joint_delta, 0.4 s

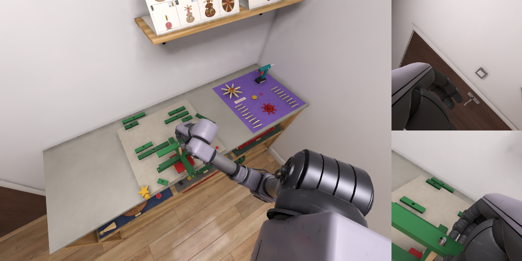R joints -6 14 131 1 -87 36, 424 -332 252, 9 13 -99, 89 -45 2, 21, tips 15 27 124, 22 63 125, 5 62 125, -12 43 55, -28 40 51. L joints -14 9 135 0 -40 0, 478 295 345, 69 8 -72, -73 12 -67, 42, tips 15 -18 124, 23 -76 125, 5 -75 125, -13 -76 122, -34 -76 109. Torso joints 645. Base. Head -60 58. Camera 194 -60 894, 27 -46 -84, -87 -50 0

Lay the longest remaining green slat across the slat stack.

R469482439483588488485t502520494i499492498m500487494r500500500l500500500 L500499500500500499499t500500500i500500500m500501500r500500500l500500500 B500500500
